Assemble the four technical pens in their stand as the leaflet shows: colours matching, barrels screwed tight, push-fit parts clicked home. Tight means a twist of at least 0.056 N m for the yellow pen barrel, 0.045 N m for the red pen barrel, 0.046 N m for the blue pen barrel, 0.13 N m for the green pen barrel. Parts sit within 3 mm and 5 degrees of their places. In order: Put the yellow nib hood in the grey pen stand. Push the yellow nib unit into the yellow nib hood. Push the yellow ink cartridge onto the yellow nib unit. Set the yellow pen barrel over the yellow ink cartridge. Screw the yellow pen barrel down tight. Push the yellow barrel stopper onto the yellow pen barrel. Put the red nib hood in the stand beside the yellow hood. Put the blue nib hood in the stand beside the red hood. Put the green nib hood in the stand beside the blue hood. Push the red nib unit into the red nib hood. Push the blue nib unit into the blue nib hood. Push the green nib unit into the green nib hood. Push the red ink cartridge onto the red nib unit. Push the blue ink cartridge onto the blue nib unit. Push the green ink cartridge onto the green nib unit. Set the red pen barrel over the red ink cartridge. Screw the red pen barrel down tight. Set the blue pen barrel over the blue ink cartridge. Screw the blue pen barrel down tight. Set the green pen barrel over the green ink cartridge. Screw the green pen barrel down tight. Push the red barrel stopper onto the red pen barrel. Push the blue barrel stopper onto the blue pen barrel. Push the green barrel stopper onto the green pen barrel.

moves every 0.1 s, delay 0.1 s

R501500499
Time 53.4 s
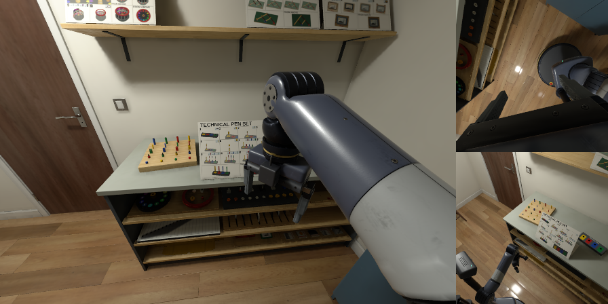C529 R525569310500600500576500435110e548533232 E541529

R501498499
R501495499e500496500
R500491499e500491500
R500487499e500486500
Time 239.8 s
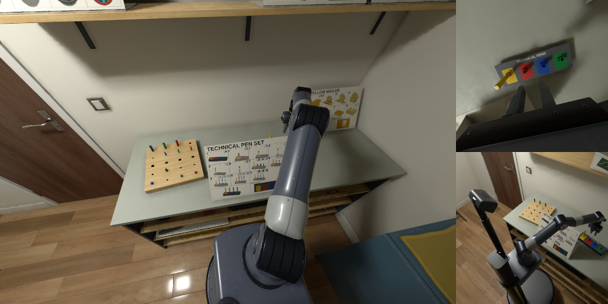C549 R587651418500600501600500506030e560571340 E491549

R450496486501499500500
R449499486501499500500
R449499486501499500500
R449499486502499501500
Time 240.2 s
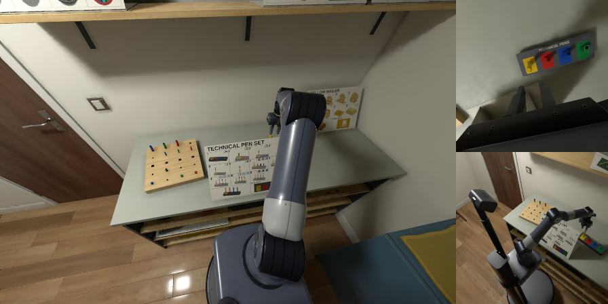C549 R563648412500600503600500508030e549558334 E491549

R449499485
R449499485
R449499486501499500500
R449499486
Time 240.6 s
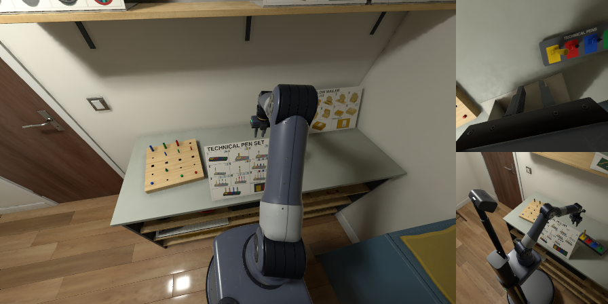C549 R541648406500600505600500509030e539550329 E491549

R449499486501499501500
R449499486502499501500
R449499486
R450499486501499501500
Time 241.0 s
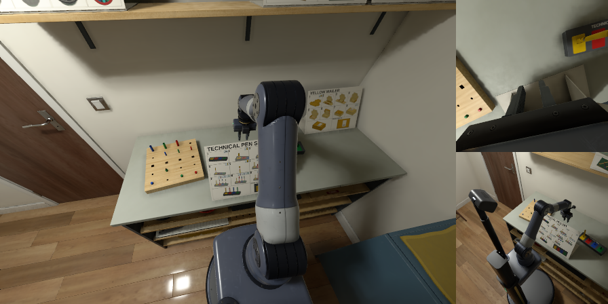C549 R518648399500600507599500510030e529546324 E491549

R450499487501499501500
R449499486501499500500
R449499486501499500500
R449499486501499501500
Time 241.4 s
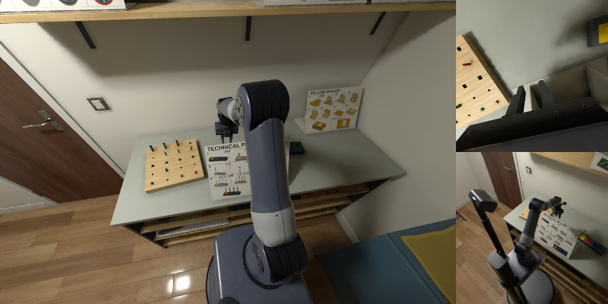C549 R495648394500600508599499512030e519545320 E491549

R450500486502499501500
R450500486
R450499486501499501500
R449499486501499501500
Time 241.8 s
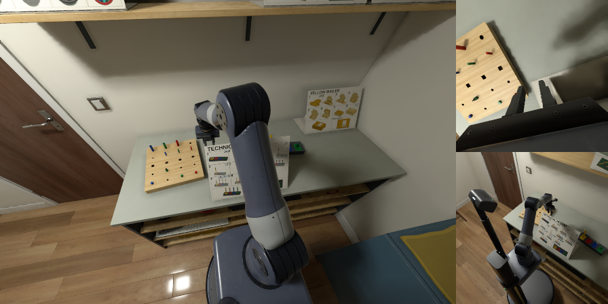C549 R473648387499599510599499513030e509545317 E491549

R450499486501499501500
R450499486501499501500
R450499486502499501500
R450499486
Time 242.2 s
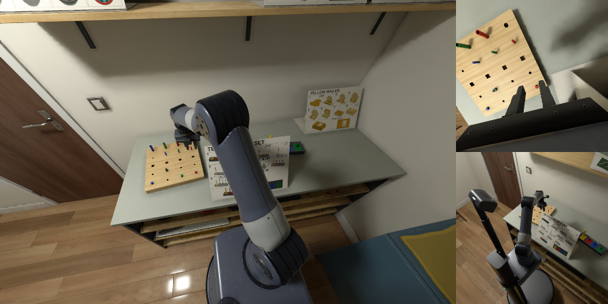C549 R450648381499599512599500514030e498549315 E491549

R451499486501499501500
R451502487501499501500
R452505487501499500500
R458514489501499500500
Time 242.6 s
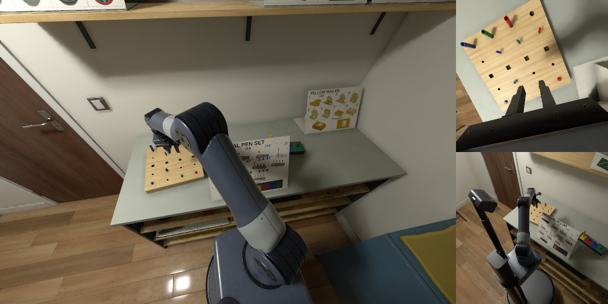C549 R430649376498599514599500515030e487555313 E491549

R466523491501499501500
R476530493
R484533495501500501500
R491534497
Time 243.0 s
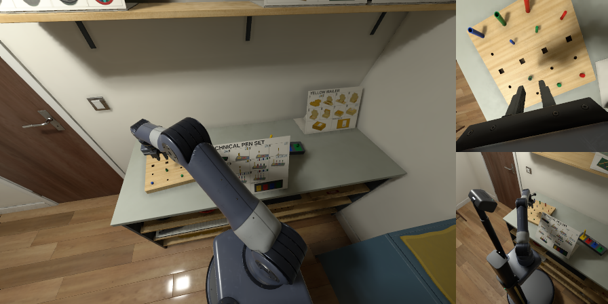C549 R415658372498599515599499516030e476565314 E491549

R495532497
R498525498
R500516499
R501507500
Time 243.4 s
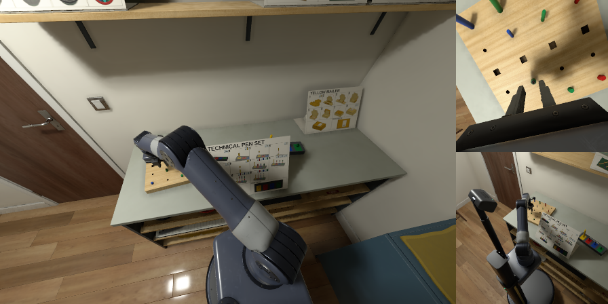C549 R412672371498599515599500516030e472573315 E491549

hold
hold
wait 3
R502499499
hold
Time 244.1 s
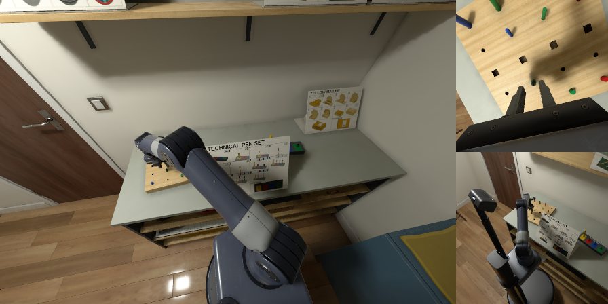C549 R412675371498599515599500516030e471574316 E491549

R502498500
hold
R501499499
hold
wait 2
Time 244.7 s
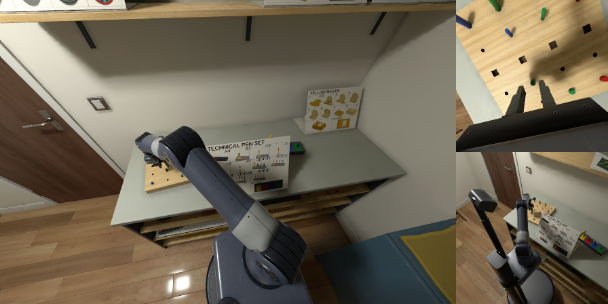C549 R412674371498599515599500516030e471574316 E491549

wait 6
R502507499
R502514499
R502517500
R501516500
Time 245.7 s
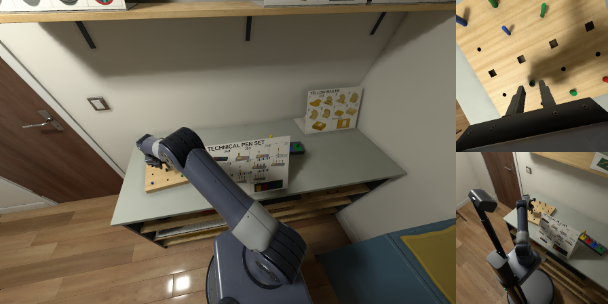C549 R412677371498599515599500516030e471576316 E491549

R501513499
R500509499
R501505499
hold
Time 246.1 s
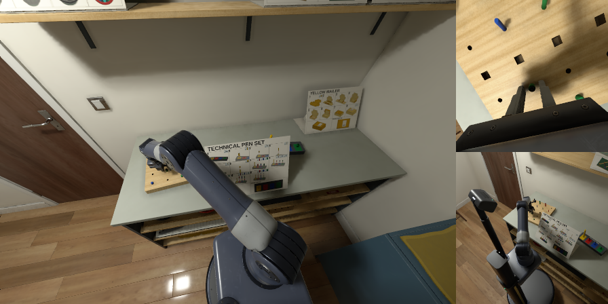C549 R412684371498599515599500516030e470579317 E491549

hold
R501498499500500500470
hold
hold
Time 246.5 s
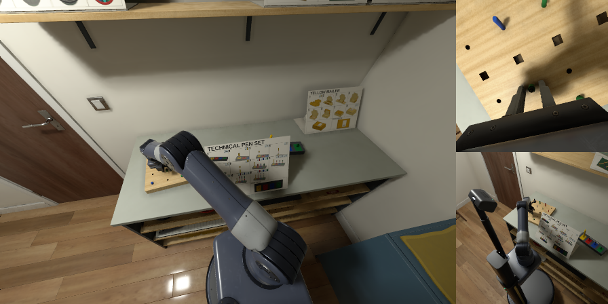C549 R412685371498599515599500516030e469580318 E491549

hold
R501499500
hold
hold
hold
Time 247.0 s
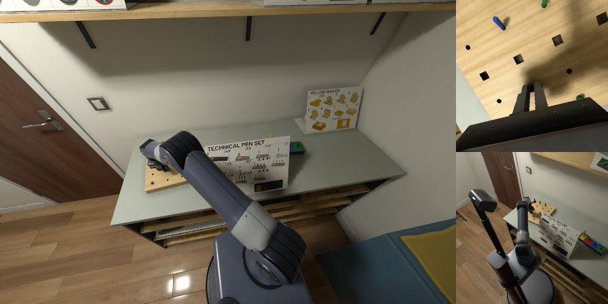C549 R412685371498599515599500516012e469580318 E491549

R501489499
R501478499
R501472499
R502472499
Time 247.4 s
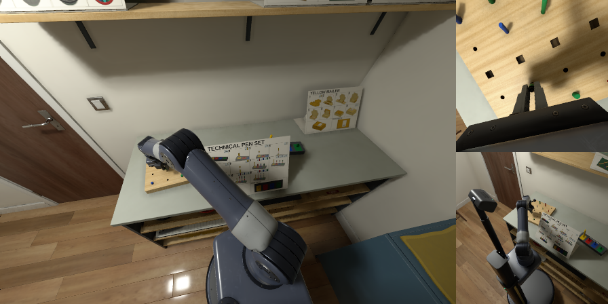C549 R412679371498599515599500516012e470577317 E491549

R503471500
R505469500
R508467501
R512467502
